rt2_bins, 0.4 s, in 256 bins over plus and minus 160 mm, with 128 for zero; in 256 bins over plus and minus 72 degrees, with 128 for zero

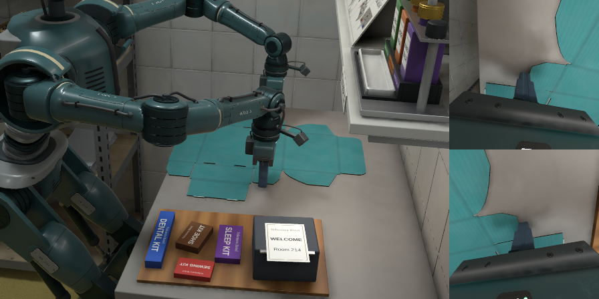R 533 -75 812, 0 -2 -100, -1 -100 2, 0. L 533 312 819, 0 -4 -100, 1 -100 4, 0. Base. Camera 586 -1295 1555, -11 87 -48, 99 13 2

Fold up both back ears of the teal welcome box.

0 128 128 128 128 128 128 254 128 112 154 103 117 128 255 128 128 128
